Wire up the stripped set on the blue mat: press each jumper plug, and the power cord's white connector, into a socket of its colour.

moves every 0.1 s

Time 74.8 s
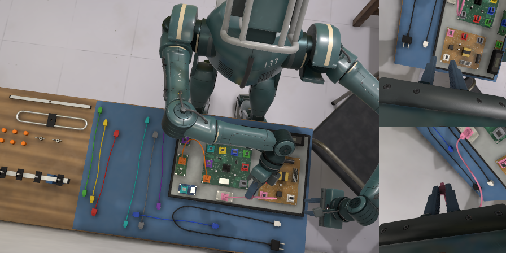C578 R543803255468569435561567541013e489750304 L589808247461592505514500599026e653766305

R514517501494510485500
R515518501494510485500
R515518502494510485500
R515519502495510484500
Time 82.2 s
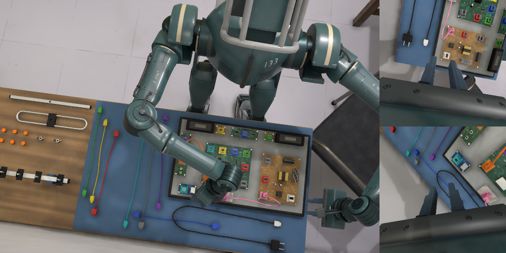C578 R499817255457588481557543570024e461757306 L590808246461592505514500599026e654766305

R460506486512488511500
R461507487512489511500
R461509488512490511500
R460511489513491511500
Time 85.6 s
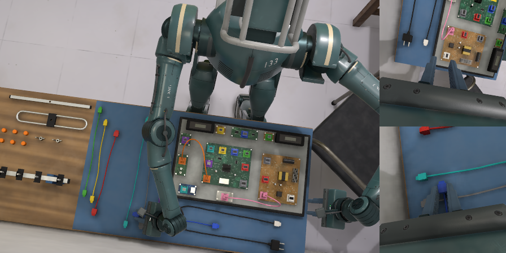C578 R448854240436576512517498599017e472787302 L590808246461592505514500599026e654766305

hold
hold
R494493504500502500500 L497489500499504500496
R487486509500504500500 L492479499497508500500
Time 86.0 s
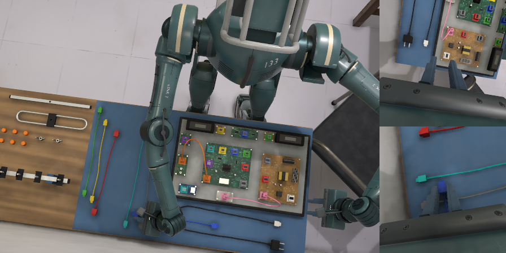C578 R447852241436575513518499598017e471786303 L589805246461592506518501598022e653766305

R478486516500507500500 L482474498494512501500
R472492521500508500500 L473476497492515501500
R470496523500509500500 L466482497491516500500
R470498522500509500500 L464487498490517500500
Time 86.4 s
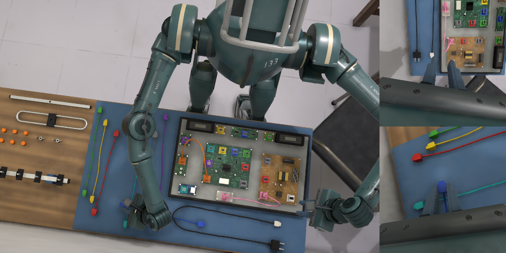C578 R437849248437576519528499596017e458780306 L579797245461592504535511593022e647762301

R474500520500508500500 L464493498490517499500
R479501516501507500500 L465498498491517499500e479494487
R488501509 L466502499491517499500e480495488
L468504499490518499500e481498489
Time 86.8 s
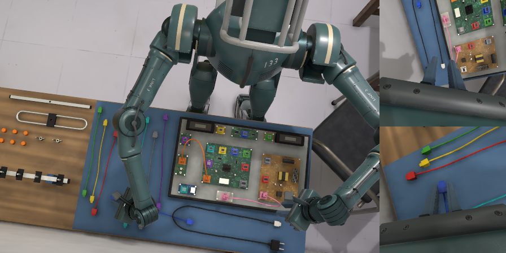C578 R429850255440576525537498593017e451779309 L563796245464593500560523577022e639760295

L469507500491518499500e481499490
L469508500491518498500e480501490
L471508500491517498500e480501490
L472509500491517498500
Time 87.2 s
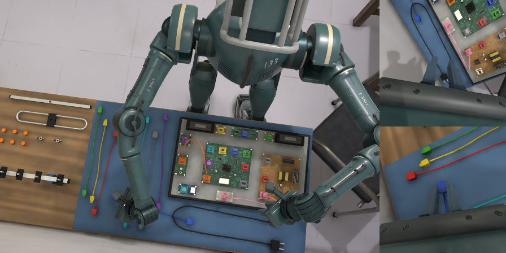C578 R429849255440575525537498593017e451779309 L551799245466594497578530556022e631760291

L473510500491517498500
L473511500491518498500
L473511500492518498500
L473511500492518498500
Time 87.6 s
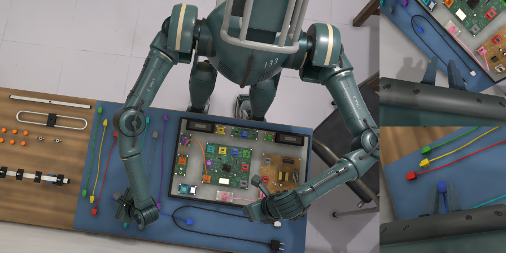C578 R429849255440575525537498593017e451779309 L539803245468594494590533530022e622762287

L473511500492517499500
L473512500491518499500
L474513500491518499500
L474513500491518499500e481503496
